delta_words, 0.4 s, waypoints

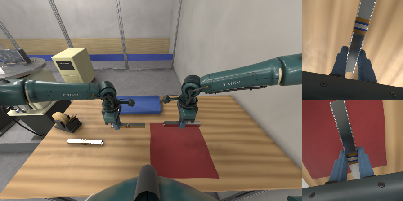R 143 417 322, 1 100 0, 1 0 100, 19. L -167 450 338, 0 100 0, 1 0 -100, 19. Base. Camera 527, 0 65 76, 100 0 0

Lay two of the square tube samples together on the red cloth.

R down 30 tipaway 0 close 19 L ccw 1 close 19 B500500500
